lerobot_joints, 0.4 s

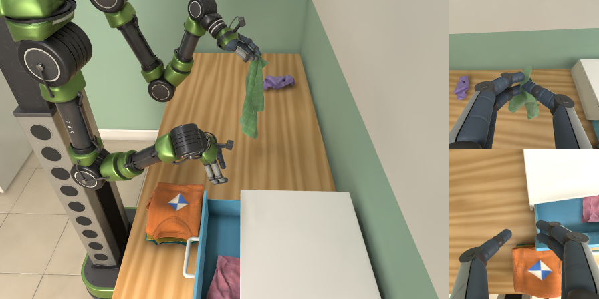R joints 9 -9 132 48 -102 95, 449 -182 982, 36 6 -93, -3 -100 -8, 40, tips 0 -29 146, 12 28 147, -12 28 147. L joints -3 14 143 35 -104 93, 555 149 1207, 81 6 -59, -3 -99 -13, 0, tips 0 5 141, 12 -8 145, -12 -7 144. Torso joints 663. Base. Camera 492 -933 1765, -3 74 -67, 100 3 -1
{"right_j1.pos": 9.2, "right_j2.pos": -8.8, "right_j3.pos": 132.0, "right_j4.pos": 48.0, "right_j5.pos": -101.9, "right_j6.pos": 95.4, "right_grip.pos": 32, "right_thumb_x.pos": 0.0, "right_thumb_y.pos": -29.3, "right_thumb_z.pos": 145.6, "right_index_x.pos": 11.5, "right_index_y.pos": 28.0, "right_index_z.pos": 146.9, "right_middle_x.pos": -11.5, "right_middle_y.pos": 28.0, "right_middle_z.pos": 146.6, "left_j1.pos": -2.8, "left_j2.pos": 13.5, "left_j3.pos": 143.1, "left_j4.pos": 35.5, "left_j5.pos": -104.0, "left_j6.pos": 93.1, "left_grip.pos": 0, "left_thumb_x.pos": 0.0, "left_thumb_y.pos": 4.8, "left_thumb_z.pos": 141.3, "left_index_x.pos": 11.5, "left_index_y.pos": -8.1, "left_index_z.pos": 145.1, "left_middle_x.pos": -11.5, "left_middle_y.pos": -6.5, "left_middle_z.pos": 144.5, "t1.pos": 662.9, "forward.pos": 0.0, "left.pos": 0.0, "turn_left.pos": 0.0}

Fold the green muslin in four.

{"right_j1.pos": 9.9, "right_j2.pos": -10.6, "right_j3.pos": 128.6, "right_j4.pos": 55.1, "right_j5.pos": -96.8, "right_j6.pos": 96.4, "right_grip.pos": 32, "right_thumb_x.pos": 0.0, "right_thumb_y.pos": -28.7, "right_thumb_z.pos": 145.7, "right_index_x.pos": 11.5, "right_index_y.pos": 28.1, "right_index_z.pos": 147.0, "right_middle_x.pos": -11.5, "right_middle_y.pos": 27.8, "right_middle_z.pos": 147.0, "left_j1.pos": -10.4, "left_j2.pos": 12.1, "left_j3.pos": 138.3, "left_j4.pos": 30.3, "left_j5.pos": -102.3, "left_j6.pos": 103.8, "left_grip.pos": 0, "left_thumb_x.pos": 0.0, "left_thumb_y.pos": -8.3, "left_thumb_z.pos": 134.2, "left_index_x.pos": 11.5, "left_index_y.pos": 6.8, "left_index_z.pos": 137.9, "left_middle_x.pos": -11.5, "left_middle_y.pos": 5.3, "left_middle_z.pos": 138.4, "t1.pos": 662.9, "forward.pos": 0.0, "left.pos": 0.1, "turn_left.pos": 0.0}
